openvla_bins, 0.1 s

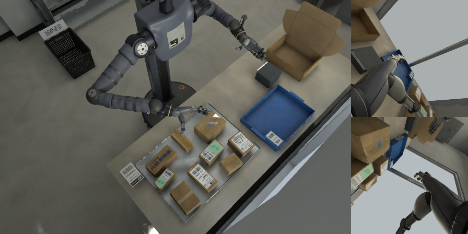R 102 43 1277, 63 76 -16, 77 -57 29, 96, tips 15 -36 106, 21 130 107, 4 130 108, -13 130 104, -30 123 86. L 424 -352 1465, -15 89 -43, -96 -24 -14, 96, tips 15 36 106, 21 -130 107, 4 -130 108, -13 -131 105, -30 -123 86. Base. Camera 1426, -4 -47 -88

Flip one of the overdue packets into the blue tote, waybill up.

120 134 142 141 118 135 255 128 128 128 128 128 128 128 128 128 128 128 128 128 128 128 128 128 128 128 128 128 255 128 128 128 128 128 128 128 128 128 128 128 128 128 128 128 128 128 128
